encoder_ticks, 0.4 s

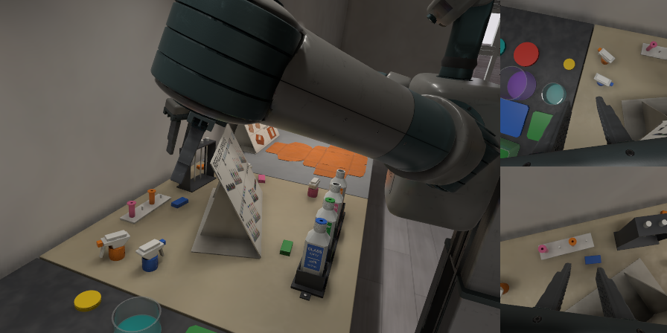R joints 102 9 -102 79 -96 83 -87, 732 -13 226, 31 -13 -94, -39 -92 0, 46. L joints 119 54 -104 129 -91 89 -85, 534 292 299, 31 13 -94, 38 -92 0, 45. Torso joints 748. Base. Camera 197 839 563, 31 -88 -36, -93 -36 9
3209,2155,890,2945,954,2997,1052,46,3404,2664,861,3517,1013,3059,1086,45,748,0,0,2048

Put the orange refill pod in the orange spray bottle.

3082,2056,858,2649,904,2887,894,46,3405,2664,861,3517,1014,3059,1086,45,748,0,0,2048
